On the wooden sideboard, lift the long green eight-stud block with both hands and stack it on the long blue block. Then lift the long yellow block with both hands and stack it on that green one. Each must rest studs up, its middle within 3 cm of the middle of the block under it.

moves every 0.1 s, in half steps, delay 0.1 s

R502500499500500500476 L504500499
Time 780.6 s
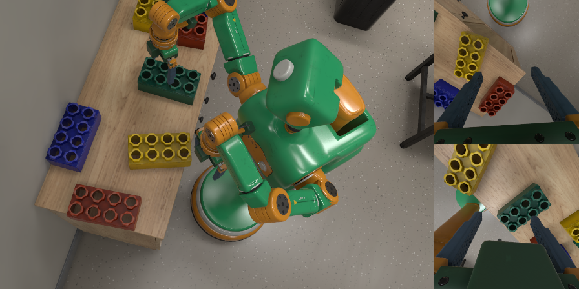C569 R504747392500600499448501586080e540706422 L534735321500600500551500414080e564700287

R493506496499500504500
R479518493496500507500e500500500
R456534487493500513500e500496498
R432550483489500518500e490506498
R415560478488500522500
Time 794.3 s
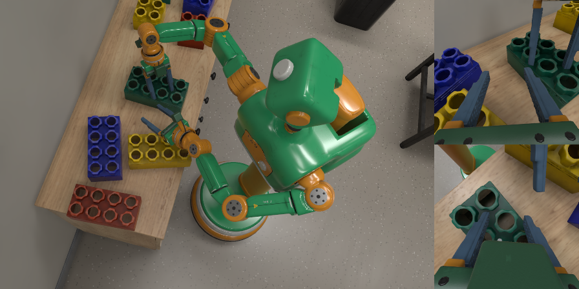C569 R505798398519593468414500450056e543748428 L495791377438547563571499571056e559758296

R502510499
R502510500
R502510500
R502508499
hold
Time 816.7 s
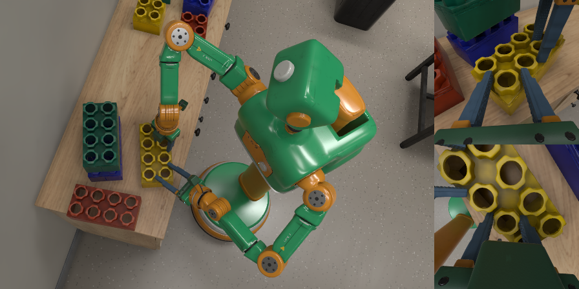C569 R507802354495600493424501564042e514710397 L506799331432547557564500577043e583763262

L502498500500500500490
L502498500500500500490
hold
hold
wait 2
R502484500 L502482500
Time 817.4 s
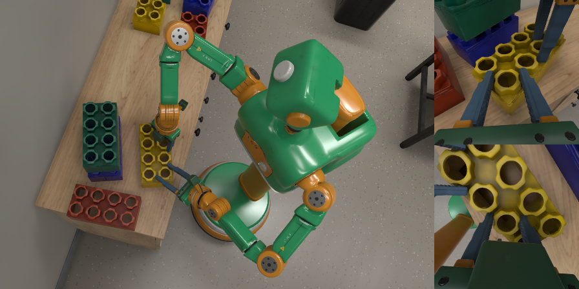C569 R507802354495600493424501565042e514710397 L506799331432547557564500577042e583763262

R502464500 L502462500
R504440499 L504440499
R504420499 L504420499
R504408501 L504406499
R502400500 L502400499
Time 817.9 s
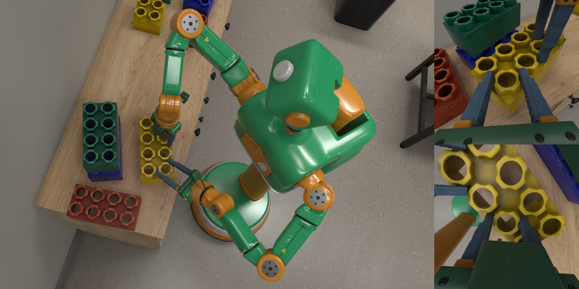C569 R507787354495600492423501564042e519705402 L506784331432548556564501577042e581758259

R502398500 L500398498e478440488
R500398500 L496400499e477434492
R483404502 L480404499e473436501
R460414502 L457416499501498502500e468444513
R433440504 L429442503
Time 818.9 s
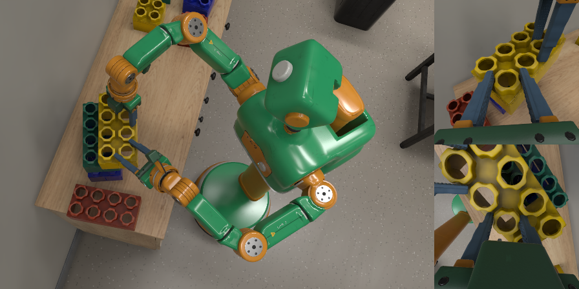C569 R477754357497600494423501564042e520699394 L477750333434548558565499576042e561734270

R447514497 L444518502
R472520497 L468524502
R491510496 L489514501500494502500
L500504500
R507498496
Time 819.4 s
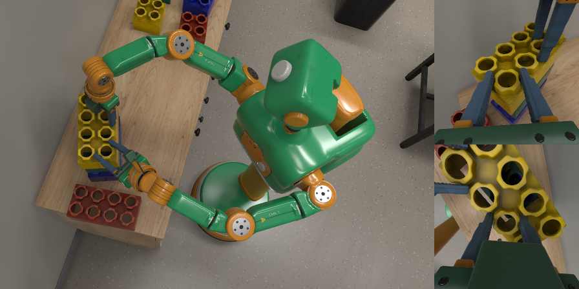C569 R466758357495600494422500563042e513705386 L466754333432547557564500577042e555735283

hold
R505498497
R503498497 L500502502
R501500496 L498504501
R500504498 L495506503
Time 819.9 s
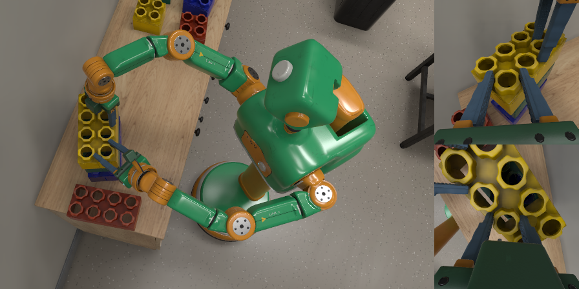C569 R466758357495600494422500563042e513705386 L466754333432547557564500577042e555735283

R499504498 L493508502
R500506498 L495510503
R503508497 L500512502
R505508495 L502512500
R507508496 L502512500
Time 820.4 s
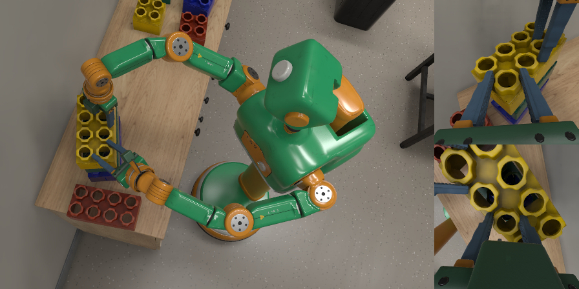C569 R464760358495600494422499563042e513706385 L464757334432547557564500577042e554736285

R504498499500500500500 L504498499500500500500
R503498497
R501500496500500500500
hold
L506498501501498502500
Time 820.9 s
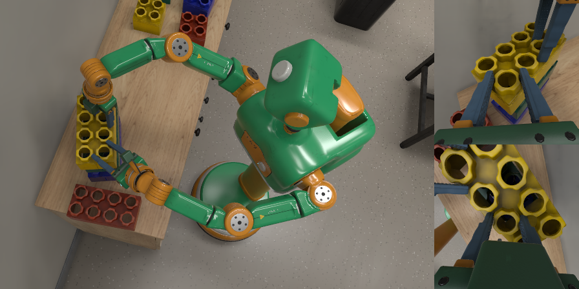C569 R464760357495600494423500563042e512706385 L464757333433548557564500577042e554736286

hold
R507498496498502500514 L504498501502498500515
L502500500500498500514
L502500500
hold
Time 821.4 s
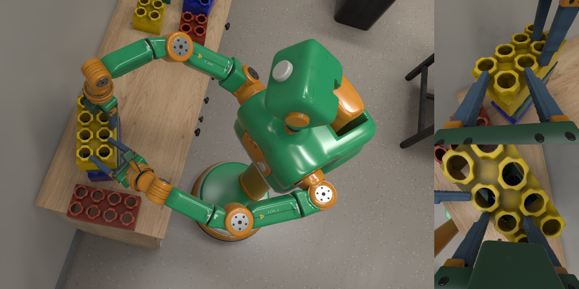C569 R465760357495600493423500564056e513706385 L464756334432547556564500577056e554736286

hold
hold
R504498501 L504496499
R504486499 L504484499
R506470500 L506470500
R509456504 L510456494
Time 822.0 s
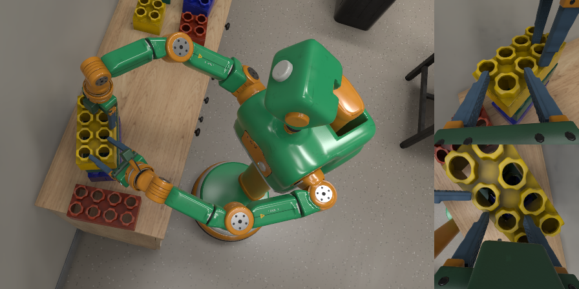C569 R464758357495600493423501564056e513706385 L464754334432547556563500577056e554735286

R515448512 L517448488
R530454528 L535452476
R545466544 L551464463
R551476552502500500500 L558476459
R549486550 L555488460
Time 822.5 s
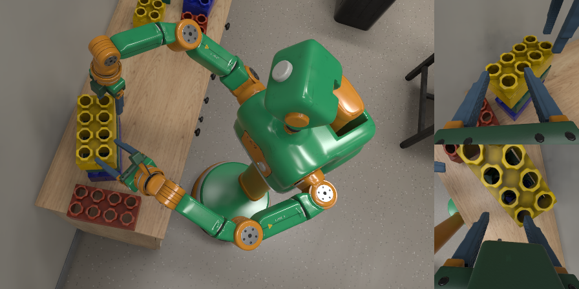C569 R471746364494600493423500564056e517701391 L472742327431547556563500578056e557730277

R540496539 L545496468
R526502527 L531502477
R515502514 L516502487
hold
hold
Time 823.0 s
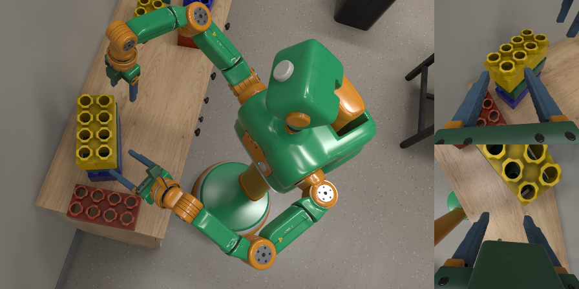C569 R478745372494600493423500564056e522701403 L480741321432547556563500577056e564731266

hold
hold
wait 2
R506500500 L506500500
hold
hold
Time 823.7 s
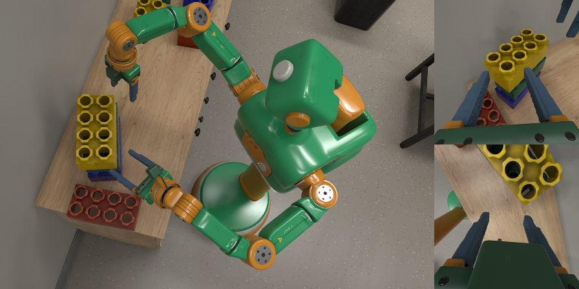C569 R478745372495600493423500564056e522701403 L480741321432547556564500577056e564730266

R504500499500502502500
R505508489497510503500
R508518477496520507500
R514530462494532515500
R518540447491544520500
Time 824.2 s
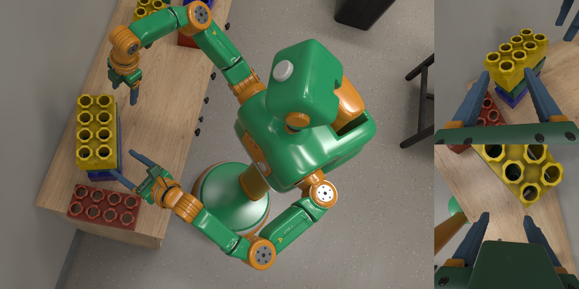C569 R479747370491599493428499570056e523702404 L480742321432547556563500577056e564730265

R521550435486554523500
R523554432486558523500
R522552437484554521500
R519548449484546521500
R513538464488536515500e488492466
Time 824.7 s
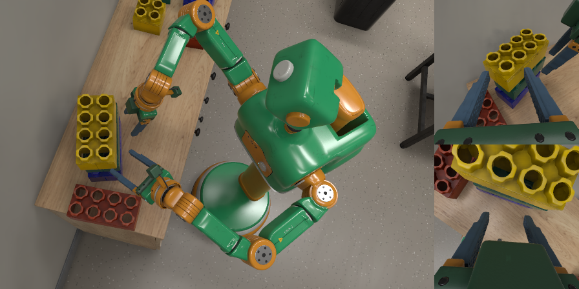C569 R483761353467594494471496596056e524699403 L480741321432547556563500577056e564730266

R510524478492524508500e483506477
R507512489493512504500e488508491
hold
hold
hold
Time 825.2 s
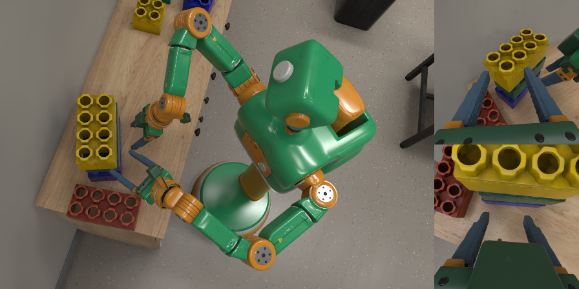C569 R485767348457590496491500600056e522698397 L480741321432547556563500577056e564730266

hold
hold
R500500500
R500500500
hold
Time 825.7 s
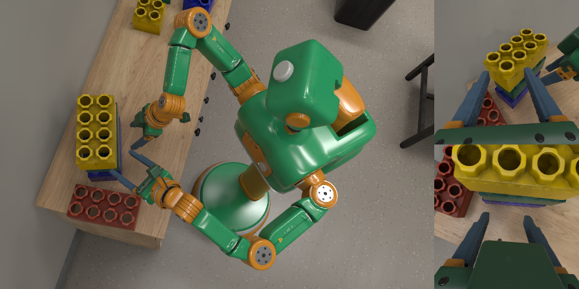C569 R485767348458591495491501600056e522698397 L480742321432547556563500577056e564730266

hold
R502502499 L504504501
R502514499e498514493 L504514499e500518502
R502530500e497530495 L502530499e500534502
R504544501e497538495 L502544499e500542500
R504548499e496540493 L502548500e500544498
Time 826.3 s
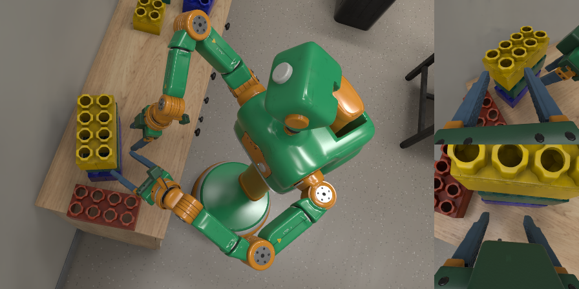C569 R485771348458590496491501600056e522701397 L480745321432547556563500577056e564734266

R502540499e497540495 L504540501e500540500
R502534499e499540498 L504534499e500538500
R504536501e499540498 L504536499e500540500
R504538501e499538496 L504538499e500540500
R502534500e499538496 L504534501e500538502
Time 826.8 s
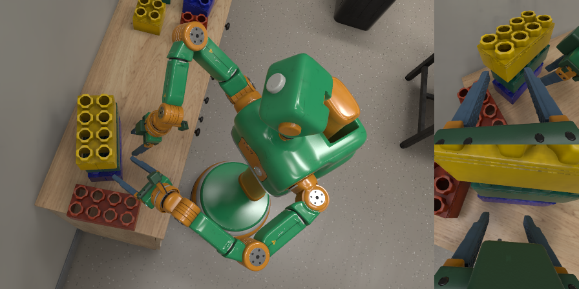C569 R485783348458591496491501600056e521712397 L480757321432547556563500577056e564745265

R502534499e499538496 L502534500e500536502
R502528499e500538498 L502528499e500534502
R504516501e500528498 L504516499e500524502
R504504501e500510498
Re499500496
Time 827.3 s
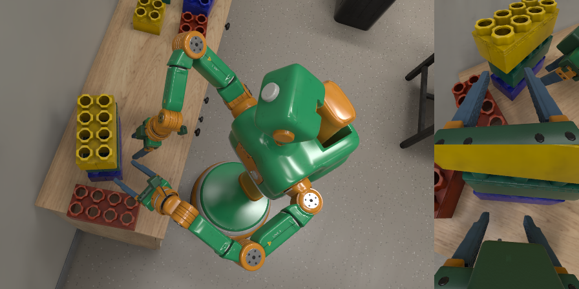C569 R485791347458591496491501600056e522721397 L480765321432547556563500577056e564754266

hold
hold
R500514500502500500500e487512495 L502500499
R498532500502500499500e477524492
R492552498e474528487
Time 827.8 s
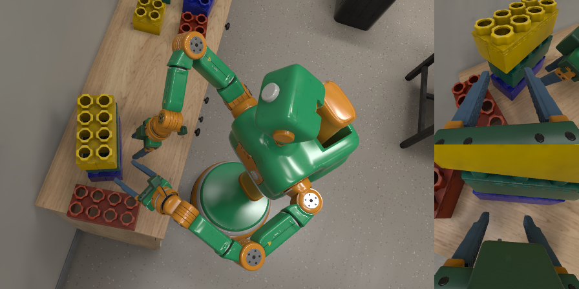C569 R485792348458591496491500600056e521722397 L480765321432547556563500577056e564754266

R486568499e474528481
R482568498e474528479
R478556497500500502500
R478534497
R478514497
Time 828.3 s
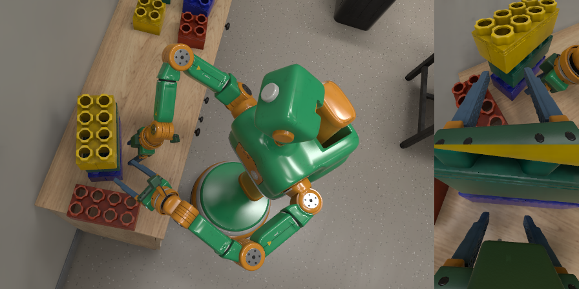C569 R480809347458591497491499600056e514730392 L480765321432547556563500577056e564754266

R480504497
R482500498498504501500
R482498499500508500500
R478498498500510500500
R468498498500514502500
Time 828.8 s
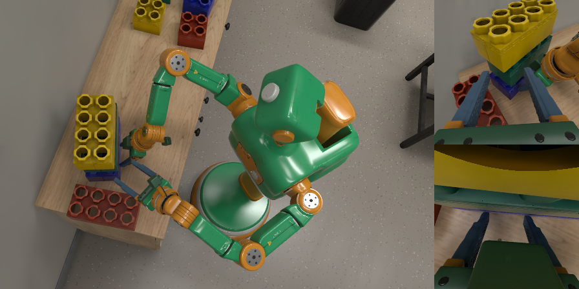C569 R473811347459591498494499600056e513731390 L480765321432547556563500577056e564754266

R458498502500518502500
R453498505500520502500
R453500505500522502500
R455498507500520502500
R459498508500520502500
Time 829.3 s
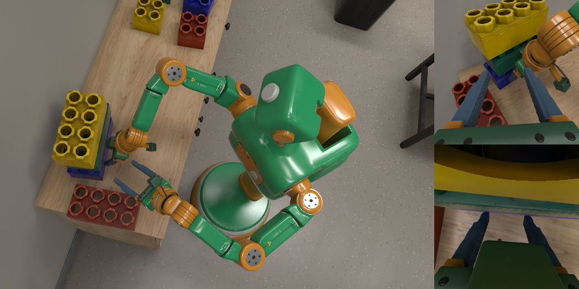C569 R461811348459591506512499599056e510734383 L480765321432547556563500577056e564754266

R465498508500518502500
R473498508500512502500
R486498505500506502500
hold
hold
